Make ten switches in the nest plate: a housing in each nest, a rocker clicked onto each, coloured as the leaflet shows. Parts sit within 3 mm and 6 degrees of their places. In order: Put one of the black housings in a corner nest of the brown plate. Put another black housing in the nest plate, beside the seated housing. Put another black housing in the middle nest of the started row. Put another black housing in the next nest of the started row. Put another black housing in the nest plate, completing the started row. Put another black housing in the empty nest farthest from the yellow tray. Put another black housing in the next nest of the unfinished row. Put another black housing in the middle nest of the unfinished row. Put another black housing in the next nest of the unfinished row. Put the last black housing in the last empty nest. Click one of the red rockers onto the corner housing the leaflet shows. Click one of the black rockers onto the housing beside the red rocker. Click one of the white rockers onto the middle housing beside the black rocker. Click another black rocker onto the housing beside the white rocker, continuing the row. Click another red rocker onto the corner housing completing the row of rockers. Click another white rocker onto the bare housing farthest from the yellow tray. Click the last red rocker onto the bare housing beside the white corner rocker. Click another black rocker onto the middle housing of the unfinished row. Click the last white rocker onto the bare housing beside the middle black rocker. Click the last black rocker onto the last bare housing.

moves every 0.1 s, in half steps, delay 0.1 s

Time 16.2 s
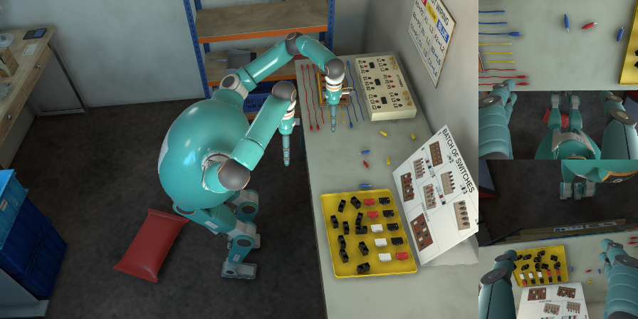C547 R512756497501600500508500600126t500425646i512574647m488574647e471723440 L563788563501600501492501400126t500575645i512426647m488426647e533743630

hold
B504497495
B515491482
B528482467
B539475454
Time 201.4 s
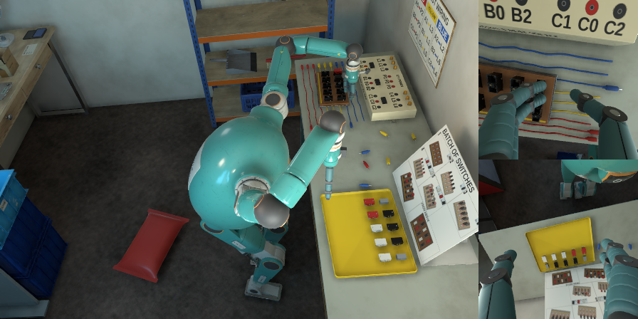C547 R542756459501600500518500598126t500425646i512574647m488574647e496723406 L595819628501600503506503400036t500527645i512474646m488474646e524758649

L509500372496490502500
L510500371498490501500
L510500371497490499500e575490462
L509500369497490499500e579488453
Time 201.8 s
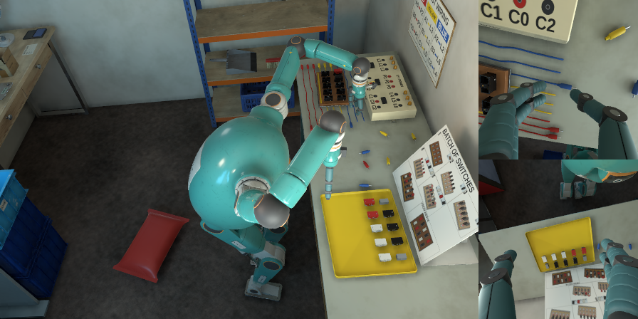C547 R542756459501600500518500598126t500425646i512574647m488574647e496723406 L597818601500600502514502401036t500527645i512474646m488474646e538757644

L509500372498490501500e580490446
L509502372498488501500e582492436
L510500371497488499500e579490426
L509500381497490499500
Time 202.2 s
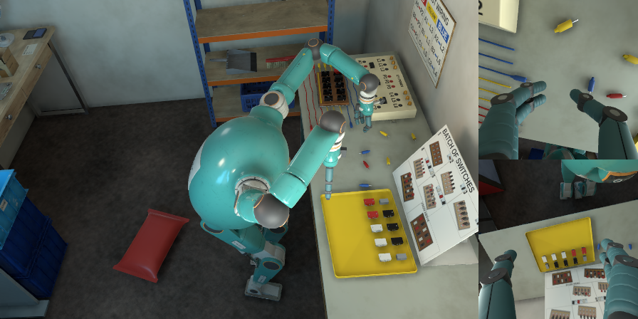C547 R542756459501600500518500598126t500425646i512574647m488574647e496723406 L599819573500600501522501402036t500527645i512474646m488474646e556755632

L505500396498492501500
L505500421498494501500
L503500453
L502500481
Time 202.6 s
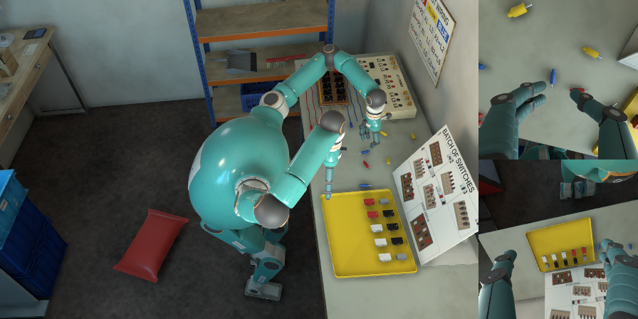C547 R542756459501600500518500598126t500425646i512574647m488574647e496723406 L601819550500600501528501404036t500527645i512474646m488474646e569754617

hold
L500500500
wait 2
B500498496
B502493485
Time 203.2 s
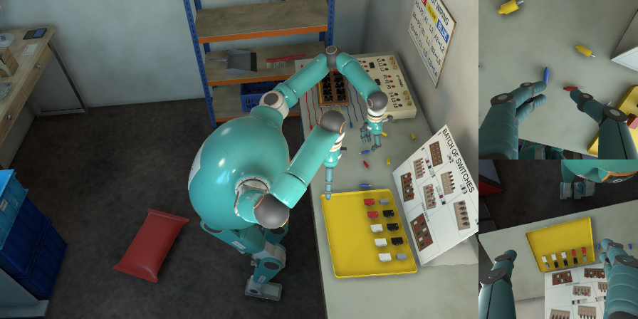C547 R542756459501600500518500598126t500425646i512574647m488574647e496723406 L601819548500600500528500404036t500527645i512474646m488474646e570754615

B503487469
B504481453
B505476441
B506473434
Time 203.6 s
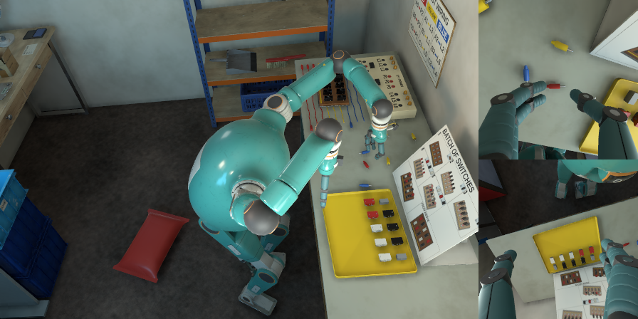C547 R537756449500600500526500597126t500425646i512574647m488574647e487723399 L603819532500600500520500402036t500527645i512474646m488474646e578754602

B506471430
B505471431
B505474437
B504478446
